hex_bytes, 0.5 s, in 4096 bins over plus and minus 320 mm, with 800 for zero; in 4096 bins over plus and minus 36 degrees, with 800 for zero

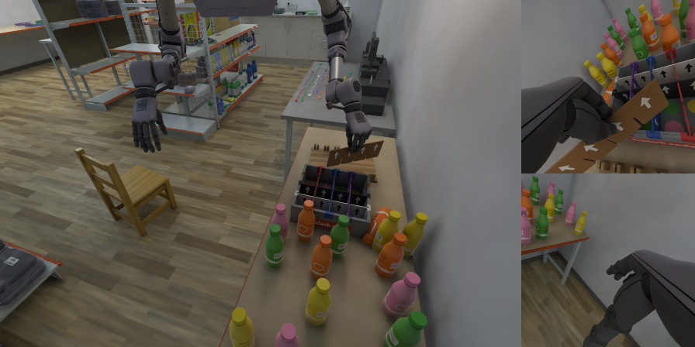R -352 430 740, 11 99 -4, 5 -5 -100, 96, tips 15 -12 123, 26 105 124, 5 106 125, -16 106 122, -40 102 103. L 341 533 818, 1 100 -5, -25 5 97, 0, tips 15 -42 124, 21 -55 125, 5 -53 125, -12 -42 56, -28 -39 52. Base. Camera 1496, -1 62 78, 100 2 0

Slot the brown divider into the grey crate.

8008008008008008000008008008008008008008008008008008008008008008009C975E82A862858DFDFFF8008008008008008008008008007FF7F57F77FE7F67F7800800800
